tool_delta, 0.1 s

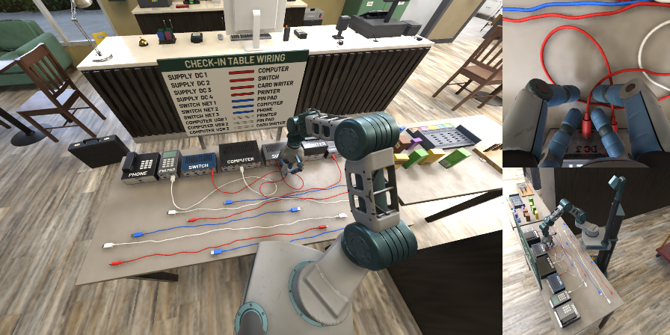R 186 686 489, 1 100 -10, -81 7 58, 28, tips 0 -25 157, 25 0 157, 0 23 158, -23 0 158. Base. Head 16 54. Camera 721, 0 81 59, 100 0 0

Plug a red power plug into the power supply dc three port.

R499500505503503500503t500499500i500500500m500503499r497500499 B500500500
